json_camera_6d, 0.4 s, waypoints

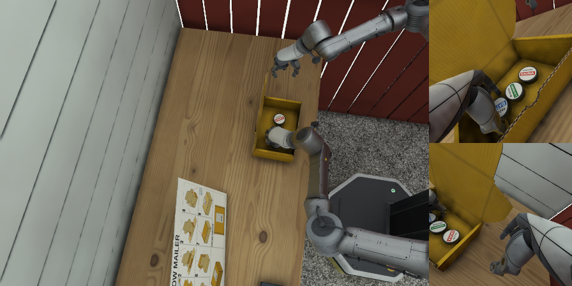R 285 -276 1414, 14 48 87, -99 -2 17, 37, tips 13 14 134, 16 87 136, 7 47 80, -11 44 71. L 256 -7 1436, 6 32 94, 86 46 -22, 41, tips 12 -11 134, 16 -91 136, 7 -47 80, -11 -43 71. Base. Camera 1388, -7 -33 -94
{"right": {"position": [0.285, -0.276, 1.414], "rotation": [-0.100, 0.878, -0.469, -0.985, -0.021, 0.169], "gripper": 0.037, "thumb": [0.013, 0.014, 0.134], "index": [0.016, 0.087, 0.136], "middle": [0.007, 0.047, 0.080], "ring": [-0.011, 0.044, 0.071]}, "left": {"position": [0.256, -0.007, 1.436], "rotation": [0.502, -0.828, 0.250, 0.862, 0.458, -0.216], "gripper": 0.041, "thumb": [0.012, -0.011, 0.134], "index": [0.016, -0.091, 0.136], "middle": [0.007, -0.047, 0.080], "ring": [-0.011, -0.043, 0.071]}, "base": [0.000, 0.000, 0.000]}

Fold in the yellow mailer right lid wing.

{"right": {"position": [0.192, -0.280, 1.433], "rotation": [-0.173, 0.847, -0.502, -0.944, 0.003, 0.330], "gripper": 0.037, "thumb": [0.013, 0.014, 0.134], "index": [0.016, 0.088, 0.136], "middle": [0.007, 0.047, 0.079], "ring": [-0.011, 0.044, 0.071]}, "left": {"position": [0.258, -0.009, 1.441], "rotation": [0.530, -0.812, 0.247, 0.846, 0.484, -0.224], "gripper": 0.046, "thumb": [0.012, -0.008, 0.134], "index": [0.016, -0.094, 0.136], "middle": [0.007, -0.047, 0.080], "ring": [-0.011, -0.043, 0.071]}, "base": [0.000, 0.000, 0.000]}
